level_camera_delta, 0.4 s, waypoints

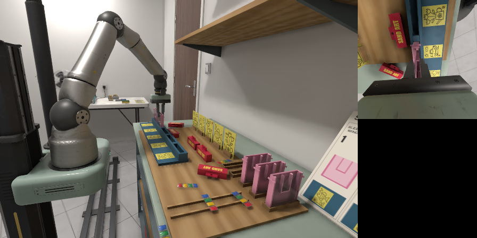R -101 251 1033, 0 100 0, -95 0 -33, 16. Base. Camera 364, 1 26 97, 100 -3 0

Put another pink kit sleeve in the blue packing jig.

R500500500500500500517
